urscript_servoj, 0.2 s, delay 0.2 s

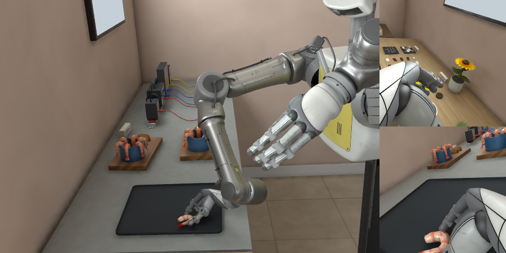R joints 91 6 -114 89 -125 100 36, 577 -15 21, 78 6 -63, 6 -100 -2, 23, tips 14 21 134, 17 73 136, 7 47 73, -11 44 65. L joints 89 128 -64 133 -99 59 -64, 461 415 446, 65 -39 -65, -49 -87 3, 104, tips 9 10 133, 25 -112 135, 6 -113 135, -11 -113 131. Torso joints 710. Camera 675 1113 756, -10 -93 -36, -99 13 -7
servoj([1.5912, 0.1116, -1.9874, 1.5455, -2.1812, 1.7378, 0.6300]) # right
rq_move(198) # right
set_thumb([0.014, 0.021, 0.134]) # right
set_index([0.017, 0.073, 0.136]) # right
set_middle([0.007, 0.047, 0.073]) # right
set_ring([-0.011, 0.044, 0.065]) # right
servoj([1.5603, 2.2313, -1.1256, 2.3230, -1.7361, 1.0376, -1.1101]) # left
rq_move(0) # left
set_thumb([0.009, 0.010, 0.133]) # left
set_index([0.025, -0.112, 0.135]) # left
set_middle([0.006, -0.113, 0.135]) # left
set_ring([-0.011, -0.113, 0.131]) # left
set_torso([0.710])

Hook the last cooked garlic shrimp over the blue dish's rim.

servoj([1.6150, 0.1267, -1.9745, 1.5727, -2.1663, 1.7473, 0.6284]) # right
rq_move(234) # right
set_thumb([0.014, 0.026, 0.133]) # right
set_index([0.017, 0.067, 0.135]) # right
